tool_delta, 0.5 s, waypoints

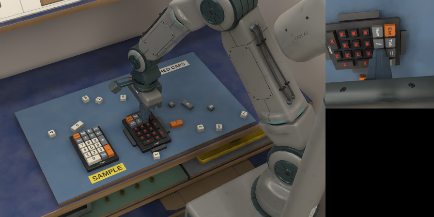R -22 1049 991, -1 100 1, -49 -1 87, 0. Camera 1104, 2 72 70, 100 -3 0

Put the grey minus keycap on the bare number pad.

R437518487500500490534
